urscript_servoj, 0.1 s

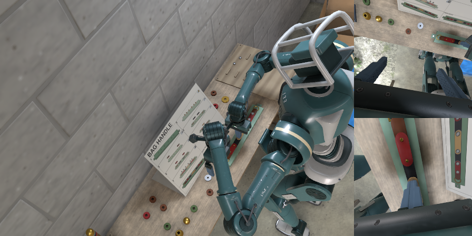R joints 64 2 -89 99 -115 93 6, 315 79 36, 0 1 -100, 100 0 0, 0. L joints 118 91 -84 136 -65 113 -130, 249 343 293, 0 0 -100, 0 -100 0, 110. Torso joints 359. Base. Camera -143 828 1493, 44 -39 -81, -83 -53 -19
servoj([1.1208, 0.0422, -1.5556, 1.7359, -2.0132, 1.6296, 0.1022]) # right
rq_move(255) # right
servoj([2.0573, 1.5969, -1.4683, 2.3717, -1.1317, 1.9765, -2.2740]) # left
rq_move(0) # left
set_torso([0.359])
set_base([0.000, 0.000, 0.0000])

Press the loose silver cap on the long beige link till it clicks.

servoj([1.1317, 0.0512, -1.5465, 1.7585, -2.0034, 1.6400, 0.1105]) # right
rq_move(197) # right
servoj([2.0607, 1.5945, -1.4649, 2.3700, -1.1267, 1.9804, -2.2713]) # left
set_base([0.000, 0.000, -0.0002])
